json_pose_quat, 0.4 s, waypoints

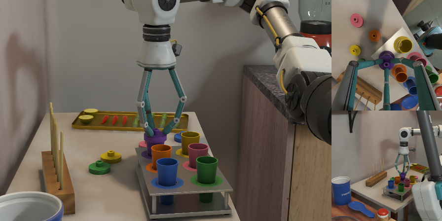R 429 -346 915, 0 0 -100, -26 97 0, 27, tips 0 -20 199, 18 10 199, -17 9 199. Camera 657 807 1301, -20 -94 -28, -98 21 1
{"arm": {"position": [0.429, -0.346, 0.915], "rotation": [0.000, -0.129, 0.992, 0.001], "gripper": 0.027, "thumb": [0.000, -0.020, 0.199], "index": [0.018, 0.010, 0.199], "middle": [-0.017, 0.009, 0.199]}}

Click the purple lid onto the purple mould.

{"arm": {"position": [0.429, -0.347, 0.923], "gripper": 0.020, "thumb": [0.000, -0.016, 0.197], "index": [0.011, 0.006, 0.197], "middle": [-0.011, 0.006, 0.197]}}
